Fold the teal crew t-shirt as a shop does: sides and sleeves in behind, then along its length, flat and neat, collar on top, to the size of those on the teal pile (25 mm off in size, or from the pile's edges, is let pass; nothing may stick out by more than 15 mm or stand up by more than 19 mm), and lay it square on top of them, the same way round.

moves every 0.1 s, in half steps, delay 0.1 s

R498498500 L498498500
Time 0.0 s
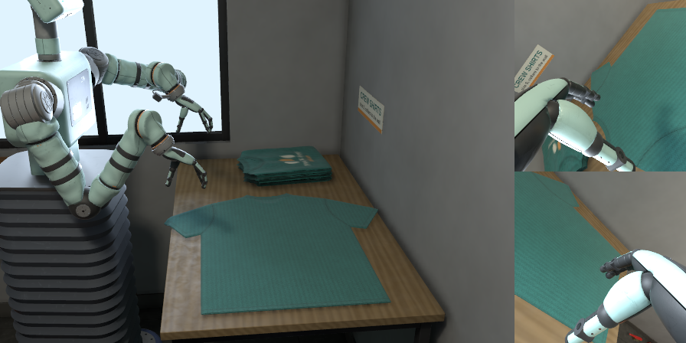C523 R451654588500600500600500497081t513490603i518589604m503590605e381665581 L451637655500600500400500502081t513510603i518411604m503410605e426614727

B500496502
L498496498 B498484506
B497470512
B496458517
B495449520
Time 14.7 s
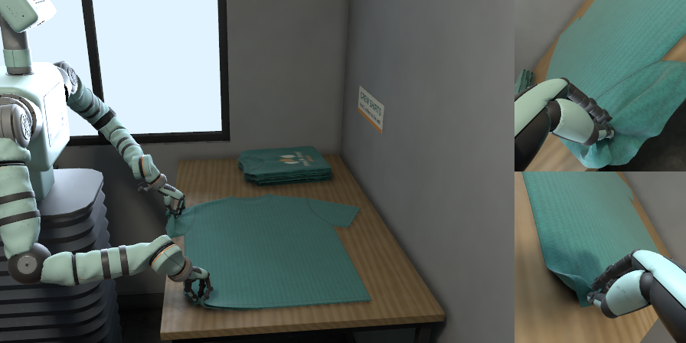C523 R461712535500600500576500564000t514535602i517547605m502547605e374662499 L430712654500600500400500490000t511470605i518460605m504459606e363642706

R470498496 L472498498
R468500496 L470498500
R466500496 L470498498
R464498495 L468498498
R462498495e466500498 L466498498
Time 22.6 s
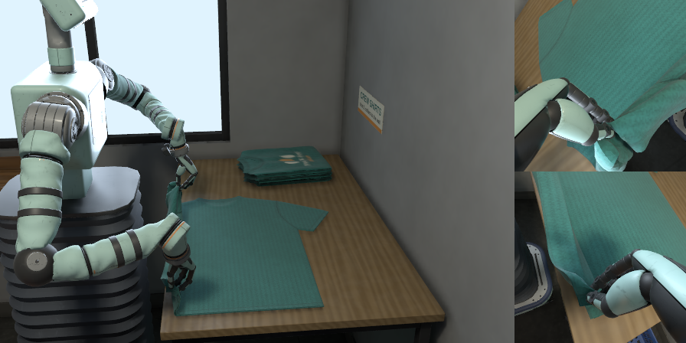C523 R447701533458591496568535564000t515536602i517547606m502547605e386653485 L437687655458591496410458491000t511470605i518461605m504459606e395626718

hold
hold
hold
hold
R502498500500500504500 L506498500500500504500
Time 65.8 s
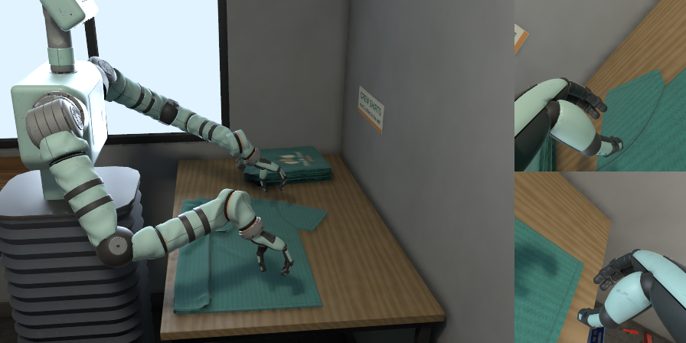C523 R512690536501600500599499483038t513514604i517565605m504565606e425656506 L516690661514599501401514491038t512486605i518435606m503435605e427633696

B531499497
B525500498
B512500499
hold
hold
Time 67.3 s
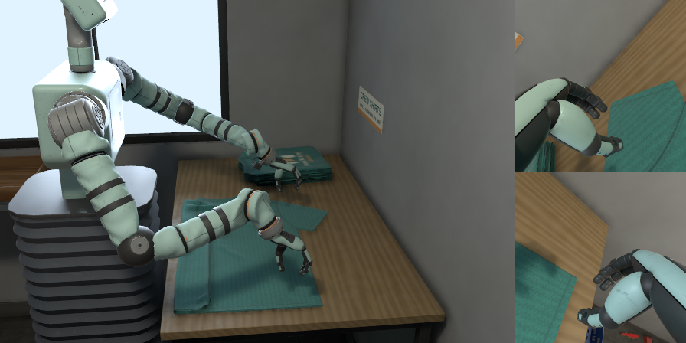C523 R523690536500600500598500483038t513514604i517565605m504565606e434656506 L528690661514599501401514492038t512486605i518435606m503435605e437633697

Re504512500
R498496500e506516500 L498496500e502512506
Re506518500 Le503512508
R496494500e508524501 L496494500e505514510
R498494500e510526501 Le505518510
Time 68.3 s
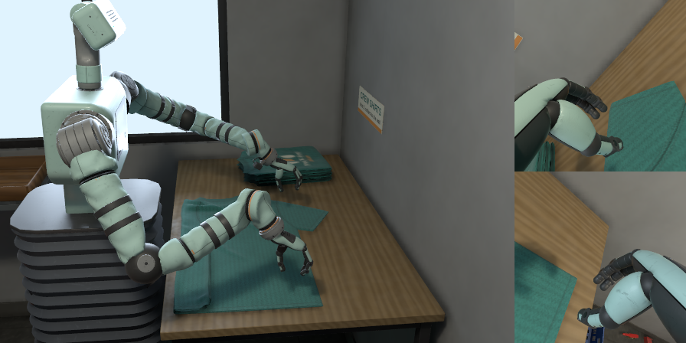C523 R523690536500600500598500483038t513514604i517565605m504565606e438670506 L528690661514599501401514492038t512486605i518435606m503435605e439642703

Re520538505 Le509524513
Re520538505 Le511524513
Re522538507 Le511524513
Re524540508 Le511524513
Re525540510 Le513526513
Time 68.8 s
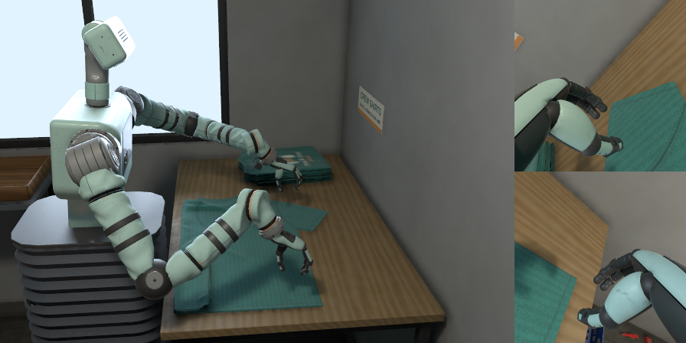C523 R523690536500600500598500482038t513514604i517565605m504565606e443681507 L528690661514599501401514492038t512486605i518435606m503435605e442649707

Re527542512 Le513526511
Re529540514 Le513524511
Re529540514 L498496500e515524511
Re531540516 Le515524511
Re533540518 Le515524509
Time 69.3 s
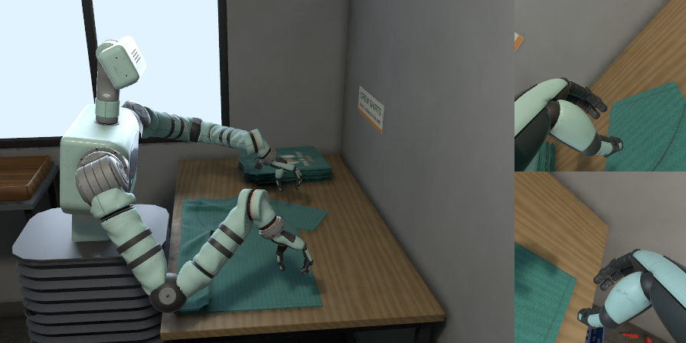C523 R523690536500600500598500483038t513514604i517565605m504565606e450692511 L528690661514599501401514492038t512486605i518435606m503435605e445656710

R498498500e535540522 Le517524509
Re536542526 L498498500e517524509
Re538540531 Le517524509
Re532532530 Le516518505
R498498500e524524528 Le512514503
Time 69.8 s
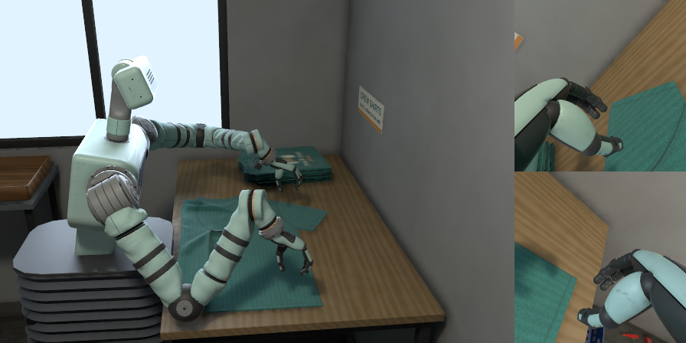C523 R523690536500600501598500483038t513514604i517565605m504565606e459703519 L528690661514599501401514492038t512486605i518435606m503435605e449662713

Re517514509 L498498500e510512503
R500498496500500500500 L500508498e502508496
R500500498 L502524498e502516494
hold
hold
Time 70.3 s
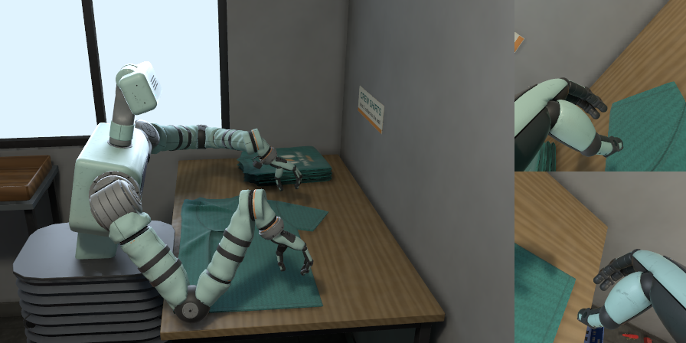C523 R523690536501600501598499483038t513514604i517565605m504565606e460704519 L528689661514599501401514492038t512486605i518435606m503435605e449662713

hold
Re501494486
Re502480446
Re504460410
Re503446400
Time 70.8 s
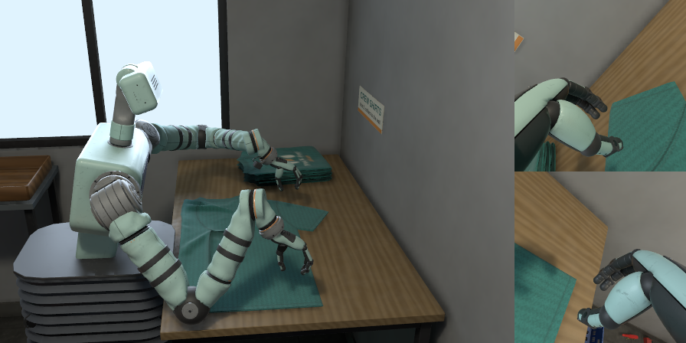C523 R524690536501600500598499483038t513514604i517565605m504565606e460700508 L528690661514599501401514492038t512486605i518435606m503435605e449662713

Re502434404
Re504428414
Re503422424
Re502418434
Re502414444
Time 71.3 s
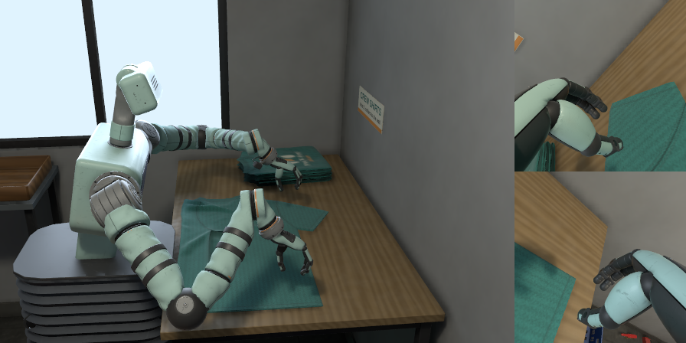C523 R523690536501600500598499482038t513514604i517565605m504565606e461679485 L528690661514599501401514492038t512486605i518435606m503435605e449662713

Re503432462
hold
R498496500
hold
hold
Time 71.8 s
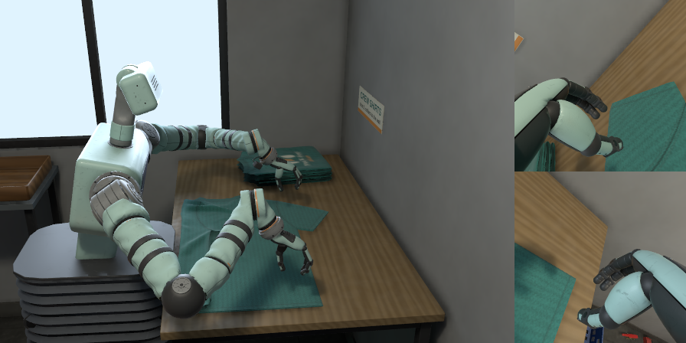C523 R523690536501600500598499483038t513514604i517565605m504565606e461670480 L528690661514599501401514492038t512486605i518435606m503435605e449662713

hold
R502498500 L502498500 B498500500
R508498501 L508498501 B495500500
R514496501 L512496501 B492500500
R518496503 L516494501 B490500500
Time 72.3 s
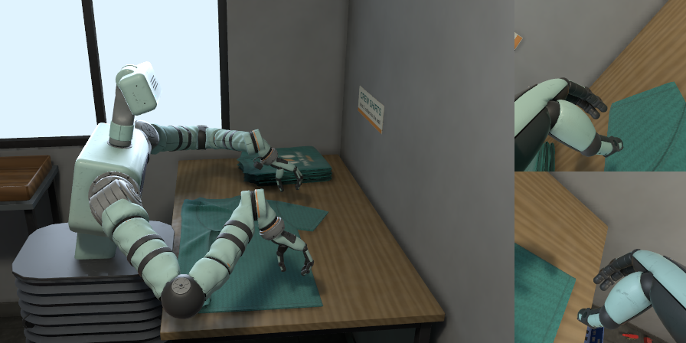C523 R524690536501600501598499483038t513514604i517565605m504565606e460671481 L528690660514599501401514492038t512486605i518435606m503435605e448662712

R518496503 L520496503 B488500500
R520496503 L520498503 B489500500
R516498501 L516498501 B491500500
R512500501 L512498501 B493500500
hold
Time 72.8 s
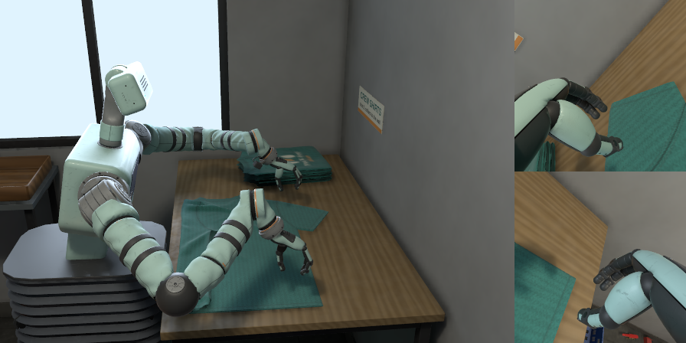C523 R523690536501600501598500483038t513514604i517565605m504565606e457671483 L528690661514599501401514492038t512486605i518435606m503435605e446663709

hold
L500498500
hold
hold
hold
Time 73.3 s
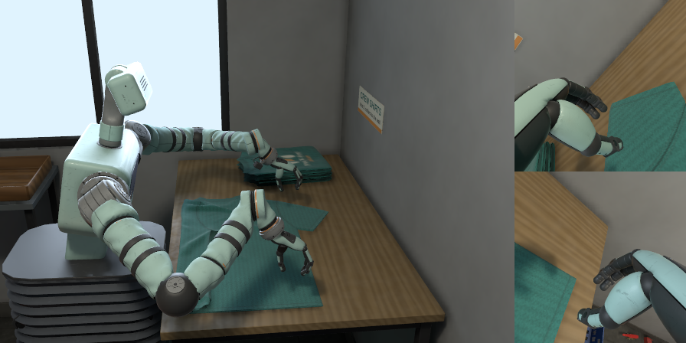C523 R523690536501600501598499483038t513514604i517565605m504565606e457671483 L528690661514599501401514492038t512486605i518435606m503435605e446663709

R502502500500502500500 L506502502
R506508502500506500500 L516508503500500502500
R510512503500510500500 L524514504500500504500
R512516503500510500500 L528516506500500504500
R512518503500510500500 L532516508500500504500
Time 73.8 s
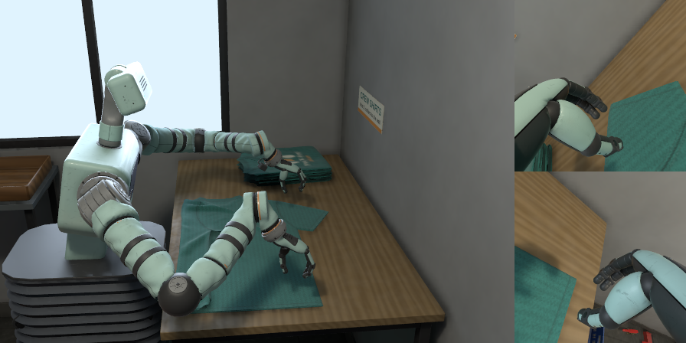C523 R526693536500600501597500477038t513514604i517565605m504565606e459673485 L533693661511599501401511492038t512486605i518435606m503435605e448664707

R514518503500512500500 L536518508500500504500
R516520503500514500500 L538522509500500504500
R516522503500514500500 L540522509500498504500
R516522503498514500500 L540522509500498504500
R516522505498514498500 L540522509500500504500
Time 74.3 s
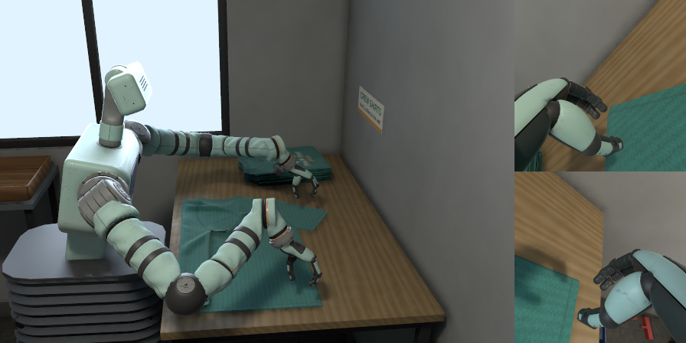C523 R531700537500600500593500464038t513514604i517565605m504565606e461676490 L544700664506600500401506491038t512486605i518435606m503435605e454666700

R516522505500514498500 L538522509500500504500
R514520503500514500500 L536520508500500504500
R512518503500512500500 L532518506500500504500
R512516503500510500500 L530514506
R510512503500508500500 L524512506502498502500
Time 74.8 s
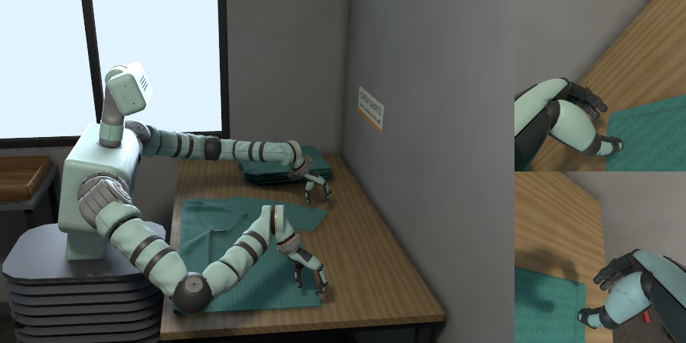C523 R535706538500600500588500453038t513514604i517565605m504565606e464679496 L555706666501600500400501491038t512486605i518435606m503435605e461666691

R506508502500506498500 L518508503
R502502500500504498500 L508502503500500500500
L500498500
L498496500
hold
R498498502
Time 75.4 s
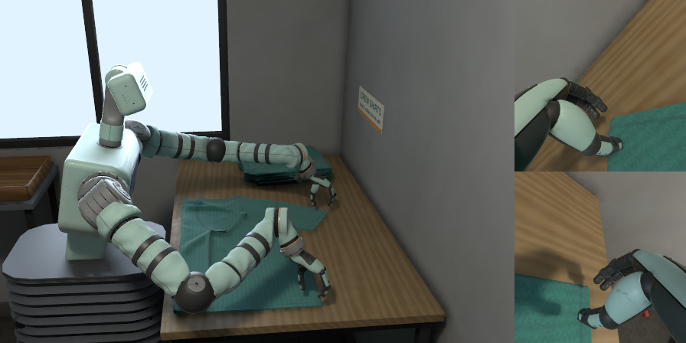C523 R536708538500600500587500451038t513514604i517565605m504565606e464680497 L557708667500600500400500491038t512486605i518435606m503435605e463665687

R496502502 L496500500
R496506502 L494506498
R494508502 L492510497
R494510502 L492512497
R494514502 L492512497
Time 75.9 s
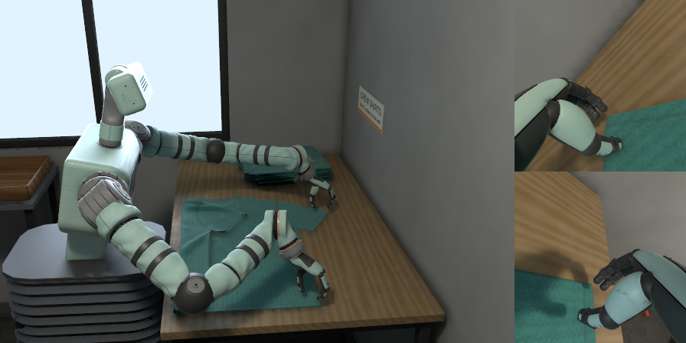C523 R536710539500600500587500451038t513514604i517565605m504565606e463681497 L557710666500600500400500491038t512486605i518435606m503435605e462667688

R494516502 L492514497
R494514502 L494516498
R496512502 L496514498
R498510502 L496510500
R498508500 L496506500
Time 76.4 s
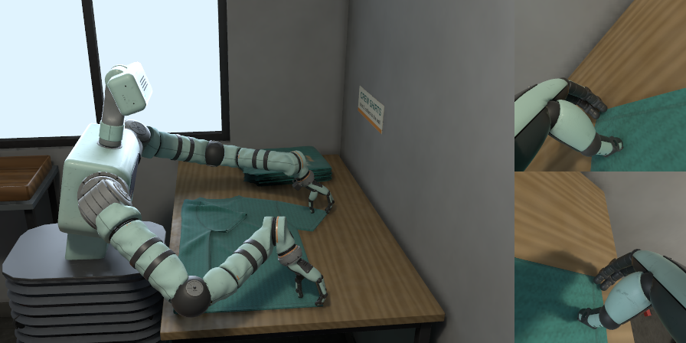C523 R535715539500600500587500451038t513514604i517565605m503564605e462683497 L556715666500600500400500491038t512486605i518435606m503435605e462669687

L496504500
Lt501500499
Li499501499
L498502500
Rt500503500i500497500m500498500 Lt500498500i500504500m500502501
R496502502t500506500i500495500m500495500 L496502500t500496500i500504500m500504500
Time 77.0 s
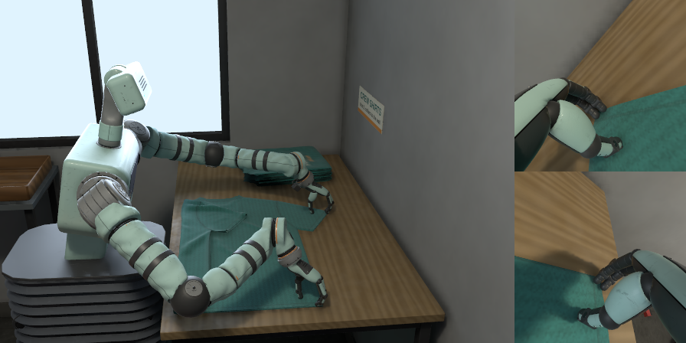C523 R535715539501600500587499451038t513514604i517564605m504564605e462683497 L556715666501600500400501491038t512486604i517435605m503435605e462669687

R494502504i500495500 L492502499m500504500
R494502504i500494500 L492502499t500496500i500505500m500505500
R494502504t500504500i500494500m500496501 L492502499t500497500m500504500
R494502502t500504500i500494500m500496501 L492502499t500497500i500504500m500504500
R492502501t500504500i500494499m500496500 L492502501t500497500i500505500m500505500
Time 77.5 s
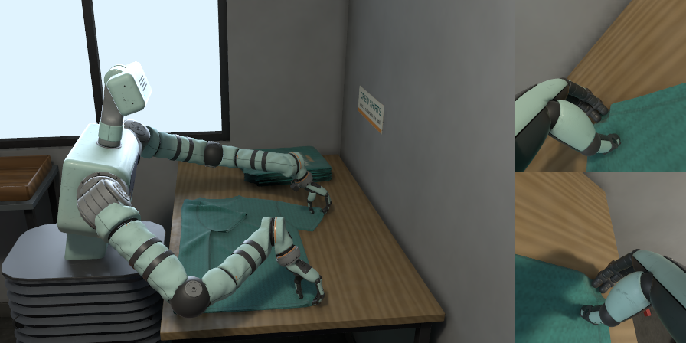C523 R534715540501600500587499451025t512520604i517556606m504558605e462683497 L555715666501600500400501491027t512480604i518440605m503442605e461670688

R492502503t500504500i500494500m500495500 L492502501t500497500
R494502504t500504500i500494500m500495500 L492502499t500497500i500504500m500505500
R494502504t500504500 L490502499i500505500m500505500
R492502503t500504500i500494499m500496500 L490502499t500497500m500505500
R492502503t500504500i500494499m500496500 L492502501i500505500m500505500
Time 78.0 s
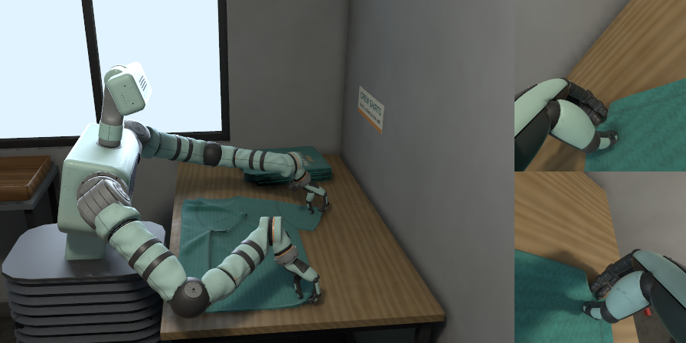C523 R533715541501600500587500451012t512526604i517549606m504551605e462684497 L553715665501600500400501491016t512476604i517447605m503448605e460670690

R494502502t500504500i500494500m500496501 L492502501t500497501i500505500m500505500
R494502502t500504500m500496501 L492502499t500497501i500505500m500505500
R492502501t500504500i500495499m500496500 L492502499t500497500i500505500m500505500
Rt500505500i500494498m500495500 Lt500495500i500505500m500505500
Rt500504500m500496500 Lt500495500i500505500m500505500
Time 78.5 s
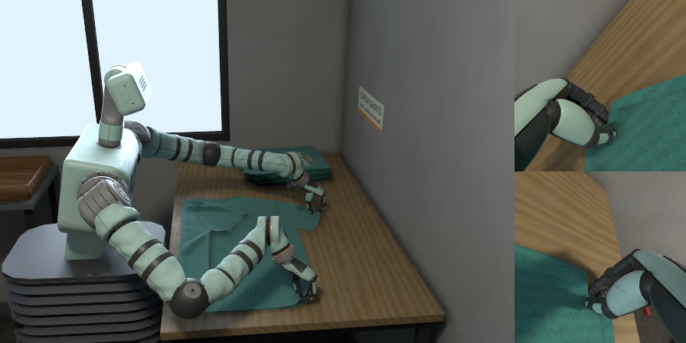C523 R531715541501600500587500451000t513531604i518542605m504544605e461684497 L552715666501600500400501491004t512471604i517453605m503455605e459670691

Rt500505500m500496501 L496502500i500505500m500505500
Rt500506500m500496501 Lt500494500i500506499m500506500
Rt500507500m500495500 Lt500493499i500506498
R498504500m500500499 Lt500495499i500503499m501502499
Rt501519493i499492497m500494497 Lt502480493i499512495m501507496
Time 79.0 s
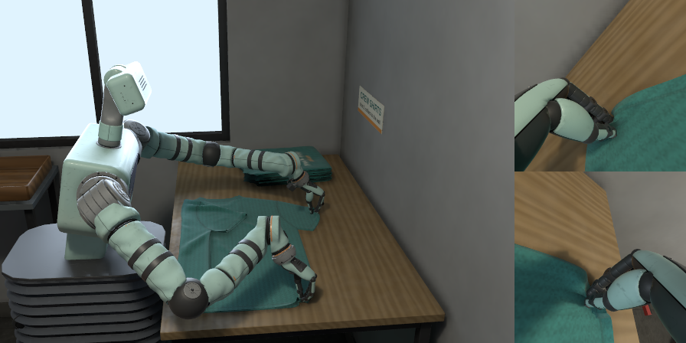C523 R531715541501600500587500451000t513533606i518540605m504541606e461684497 L552715665501600500400501491000t512470606i518457606m503459606e459670691

Rt504534484i498482491m501488494 Lt504467483i497521489m502512493
Rt506542474i496475485m501485492 Lt506459474i496528483m502516490
Ri496474484m502486492 Li495526484m502514491
Lm502514491
Ri496478485 Li496526484
hold
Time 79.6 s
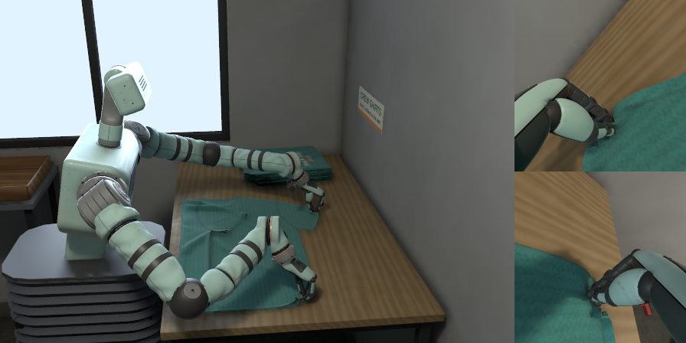C523 R531715541501600500587500451000t511541604i518537604m503538605e461684497 L552715665500600500400500491000t512468605i518459605m503460606e459670691

hold
Rt507535477i496478486
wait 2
R496496500 L496494502
R496492500 L494484502
R496486500 L494474500
R492480499 L492466499
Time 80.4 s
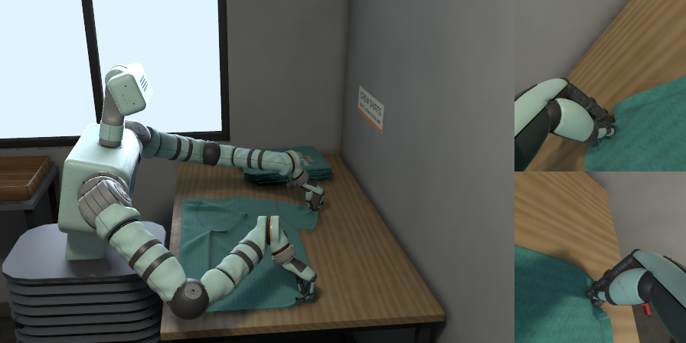C523 R531714541500600500587500451000t511544603i518538604m503537605e461684497 L551712666500600500400500491000t512468605i518459605m503460606e458670692

R492480499i496477485 L490464499
R494482500 L492466499
R494484500 L494472500
R496486500 L494478500
hold
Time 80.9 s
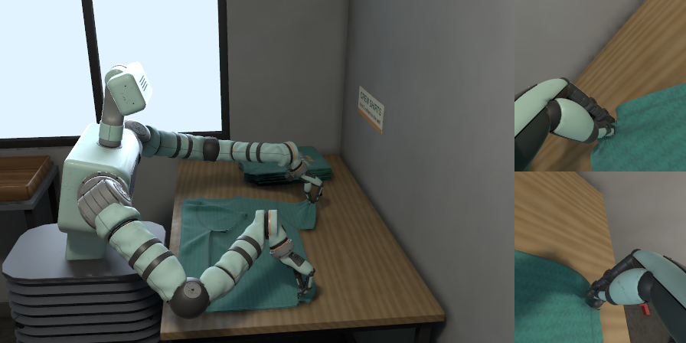C523 R530710541500600500587500451000t511544603i518538604m503537605e462683496 L550705665500600500400500491000t512468605i518459605m503460606e458667694

L498494500
L498496500
hold
R496496500
Rt501493502i500504502m500505501
Rt500493501i501504501
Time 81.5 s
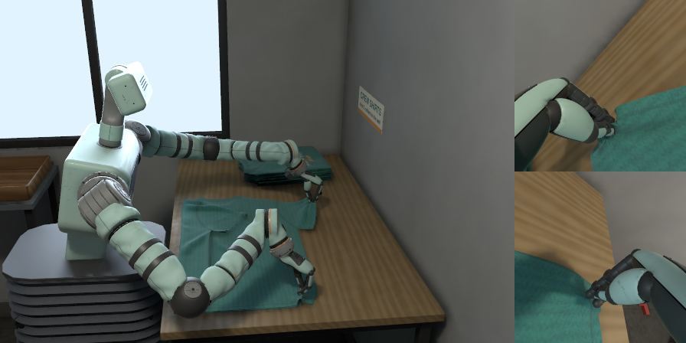C523 R530710541500600500587500451000t511544603i518538604m503537605e462683496 L550704665500600500400500491000t512468605i518459605m503460606e458667694

Rt500493501i501503501
Rt499496500i501499500
Rt499496500
Rt498497500
Rt498495500i501501500m499502501
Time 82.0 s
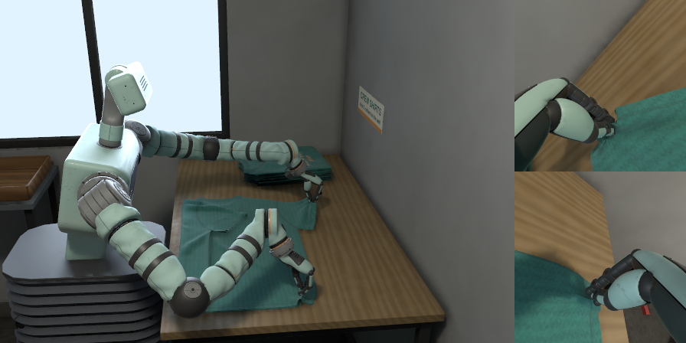C523 R530710541500600500587500451000t512542602i520541605m503539605e462683496 L550704665500600500400500491000t512468605i518459605m503460606e458667694

Rt498496500i501501500
Rt497497500i501501500
hold
Rt497498500
hold
Ri502502501
Rt497498500
Ri502503501
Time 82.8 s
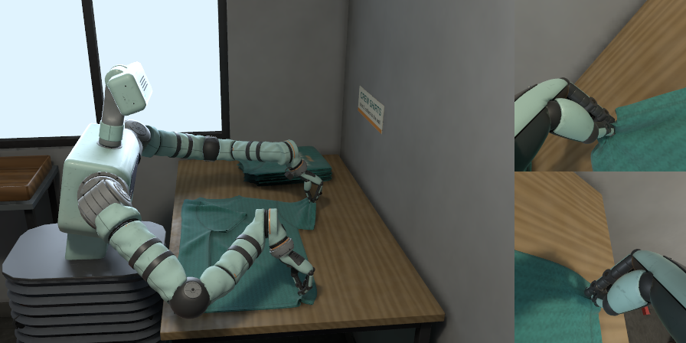C523 R530710541500600500587500451000t512541600i521540605m503539604e462683496 L550704665500600500400500491000t512468605i518459605m503460606e458667694

hold
Rt496497500
hold
hold
Rm500502501
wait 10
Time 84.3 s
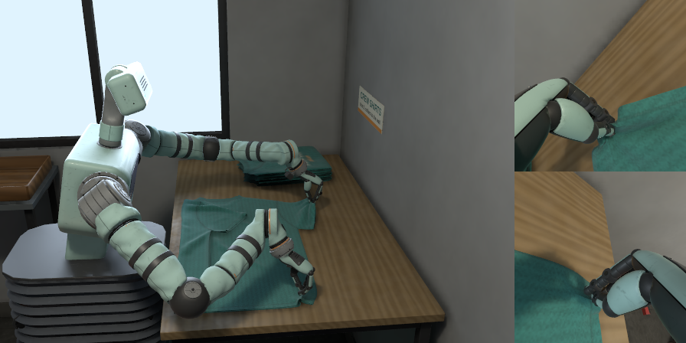C523 R530710541500600500587500451000t512541600i522541605m503539604e462683496 L550704665500600500400500491000t512468605i518459605m503460606e458667694

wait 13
Ri500501500
hold
hold
hold
hold
hold
hold
hold
Ri501503501
Ri502503501
hold
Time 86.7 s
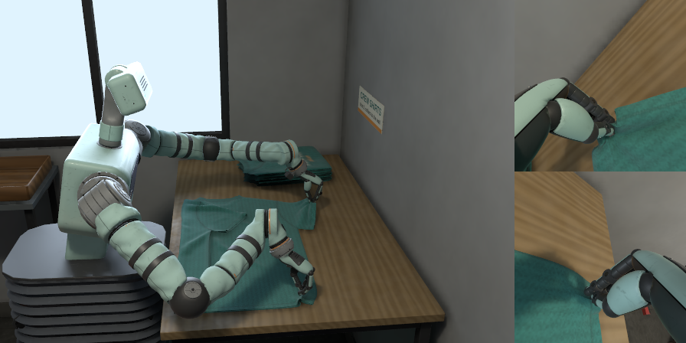C523 R530710541500600500587500451000t512541600i521540605m503539604e462683496 L550704665500600500400500491000t512468605i518459605m503460606e458667694

hold
hold
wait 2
Ri500501500
hold
hold
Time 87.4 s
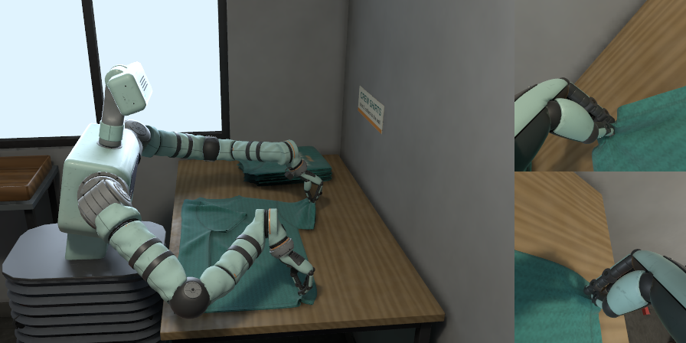C523 R530710541500600500587500451000t512541600i521540605m503539604e462683496 L550704665500600500400500491000t512468605i518459605m503460606e458667694

hold
hold
Rt495498500
hold
hold
hold
Rt495497500
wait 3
Rm500502501
Ri502503501
Rt495492502i502507502m499507502
Rt494478503i503519503m498520503
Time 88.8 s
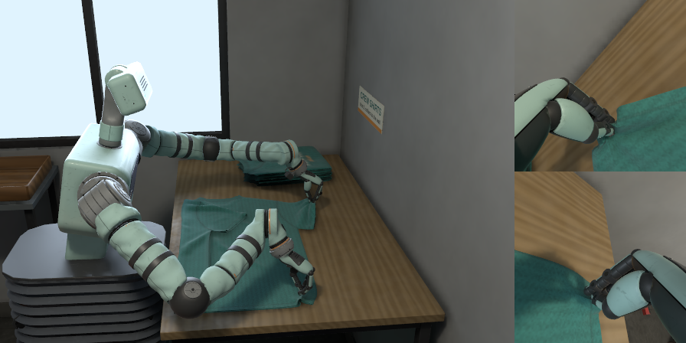C523 R530710541500600500587500451000t512540599i522541605m503539604e462683496 L550704665500600500400500491000t511468605i518459605m503460606e458667694

R498496500t494466502i502529503m498531503
Rt498470501i501527502m500526500
Rt502482500i499520500m502516498
Ri498513499
Rt502498501
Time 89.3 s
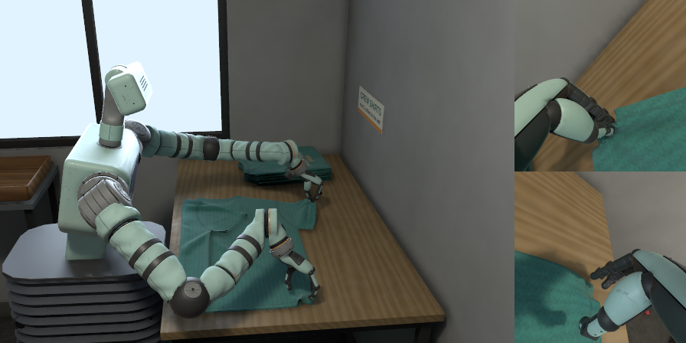C523 R530710541500600500587500451052t509506602i523571608m503570605e462683496 L550704665500600500400500491000t512468605i518459605m503460606e458667694

Rt502500501i497505498
Ri497502498
hold
Rt501501500
Ri499498498
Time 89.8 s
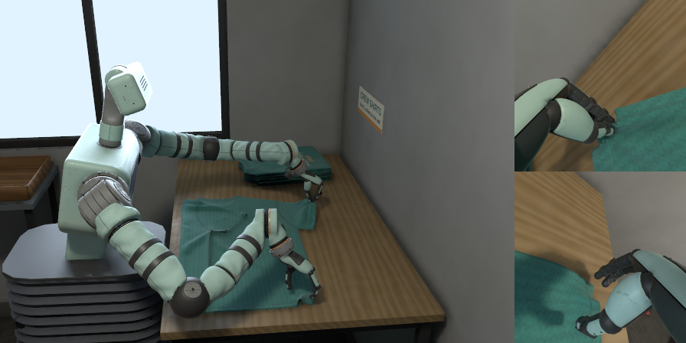C523 R530710541500600500587500451054t511506603i519574607m503571605e462683496 L550704665500600500400500491000t512468605i518459605m503460606e458667694

Rt501500501
Rt501500501
Rt502500501
R498496500
R498494500
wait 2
R498494500
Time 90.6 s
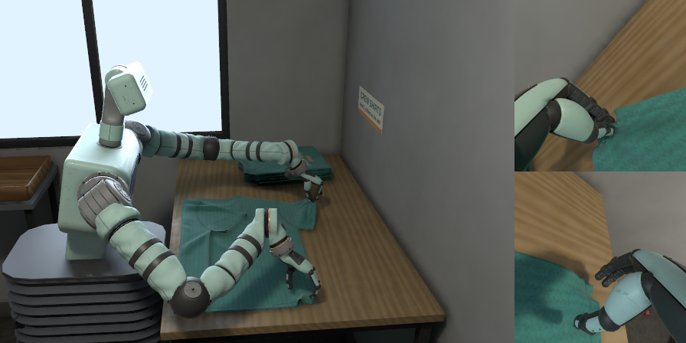C523 R530709541500600500587500451052t513507604i518571605m503571605e462683496 L550704665500600500400500491000t512468605i518459605m503460606e458667694

hold
hold
R498494500
hold
hold
hold
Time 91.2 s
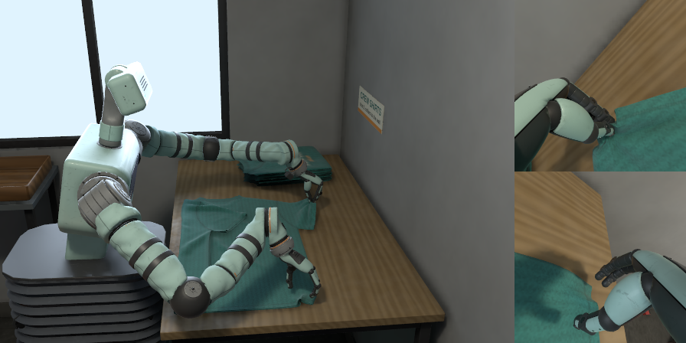C523 R530709541500600500587500451052t513507604i518571605m503571605e462683496 L550704665500600500400500491000t512468605i518459605m503460606e458667694

R498494502
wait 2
R496496500
hold
R498496500
hold
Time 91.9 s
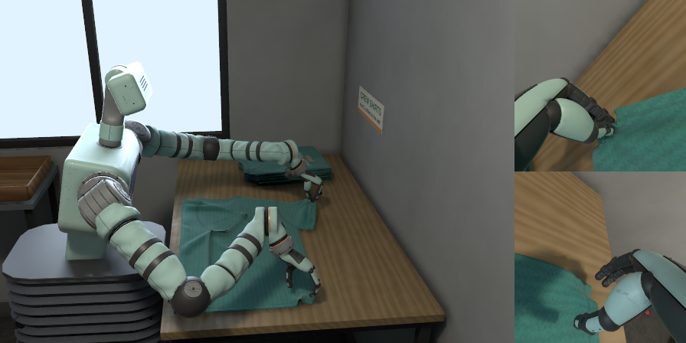C523 R530708541500600500587500451052t513507604i518571605m503571605e462682497 L550704665500600500400500491000t511468605i518459605m503460606e458667694

hold
hold
hold
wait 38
R498496500500494500500
R500494500500488500500
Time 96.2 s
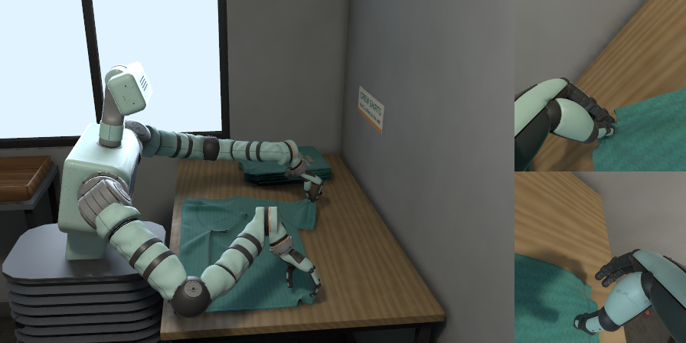C523 R530708541500600500587500451052t513507604i518571605m503571605e462682496 L550704665500600500400500491000t511468605i518459605m503460606e458667694

R500494500500484500500
R500494502500482500500
R502494502500480500500
R502494502500480500500
R502496502500478500500
